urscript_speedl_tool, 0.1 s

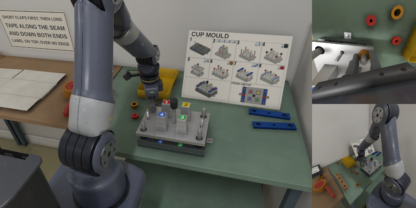R -47 597 769, 1 100 0, -13 0 99, 29. Base. Camera 681, -3 61 80, 100 5 0

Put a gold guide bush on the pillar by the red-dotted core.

speedl(in_tool([-0.001, 0.000, 0.004, 0.00, 0.00, 0.00]), a=5)
rq_move(255)
set_base([0.000, 0.000, 0.00])
